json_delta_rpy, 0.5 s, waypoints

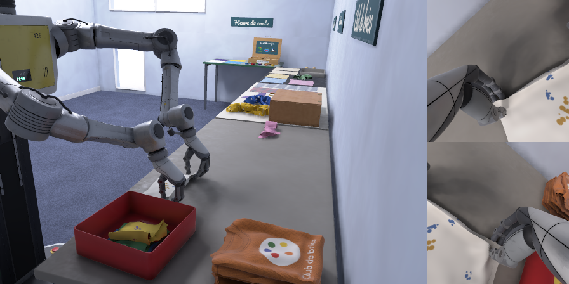R 647 -5 26, -26 0 -97, 97 0 -26, 15, tips 16 36 133, 26 67 136, 6 67 136, -12 68 132. L 646 213 26, -26 0 -97, -97 -1 26, 16, tips 16 -35 134, 26 -67 136, 6 -68 135, -12 -70 132. Base. Camera 1104 -935 586, -29 90 -33, 95 32 3

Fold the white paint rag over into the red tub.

{"right": {"position": {"x": 10.9, "y": 0.5, "z": 2.9}, "grip": 0.28, "thumb": {"thumb_x": -1.5, "thumb_y": -8.2, "thumb_z": 0.4}, "index": {"index_x": -1.3, "index_y": 6.0, "index_z": -1.0}, "middle": {"middle_x": 0.8, "middle_y": 7.0, "middle_z": -1.1}, "ring": {"ring_x": 0.0, "ring_y": 5.8, "ring_z": -1.3}}, "left": {"position": {"x": 10.7, "y": 0.1, "z": 2.0}, "grip": 0.29, "thumb": {"thumb_x": -1.6, "thumb_y": 8.6, "thumb_z": 0.3}, "index": {"index_x": -1.1, "index_y": -6.3, "index_z": -1.0}, "middle": {"middle_x": -0.1, "middle_y": -7.3, "middle_z": 0.7}, "ring": {"ring_x": 0.0, "ring_y": -3.9, "ring_z": -0.1}}, "base": {"forward": 0.0, "left": -0.1, "turn_left": 0.0}}
